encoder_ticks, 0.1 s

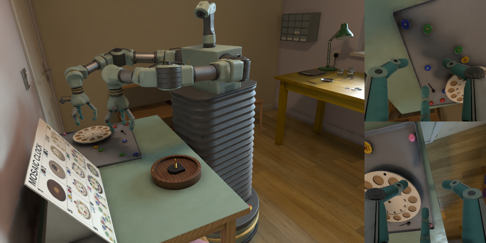R joints 100 37 -115 59 -101 94 -43, 617 -356 871, -1 1 -100, -84 -54 1, 80, tips 0 -48 147, 41 24 147, -41 24 147. L joints 96 4 -95 75 -117 106 37, 527 -42 905, -1 0 -100, 100 -1 -1, 80, tips 0 48 147, 42 -24 147, -41 -24 147. Torso joints 296. Base. Camera 905 1015 1368, -51 -76 -39, -81 58 -6
3184,2472,740,2723,899,3114,1564,80,0,-48,147,41,24,147,-41,24,147,3137,2092,971,2904,718,3256,2467,80,0,48,147,42,-24,147,-41,-24,147,296,0,0,2048

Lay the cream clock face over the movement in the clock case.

3158,2474,747,2708,897,3086,1593,80,0,-49,147,41,24,147,-42,24,147,3112,1944,950,2658,730,3232,2351,80,0,48,146,41,-24,147,-41,-24,147,296,0,0,2048
